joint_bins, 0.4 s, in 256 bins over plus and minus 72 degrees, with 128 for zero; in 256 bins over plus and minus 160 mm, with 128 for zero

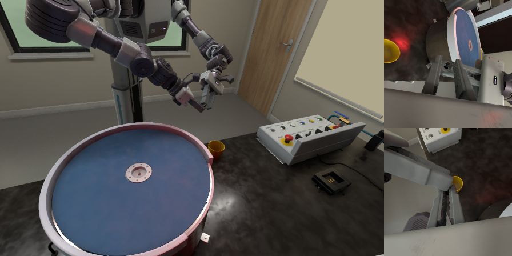R joints 86 79 -120 124 -10 -20 -103, 496 -291 238, 65 37 -66, 55 -84 7, 8. L joints 52 -2 -63 76 -43 -15 -82, 507 -293 259, 13 -87 -48, -59 -45 67, 25. Torso joints 867. Camera 661 -908 610, -25 77 -59, 92 37 9

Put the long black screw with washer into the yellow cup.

128 128 128 128 128 128 128 0 128 128 128 129 128 128 128 83 128
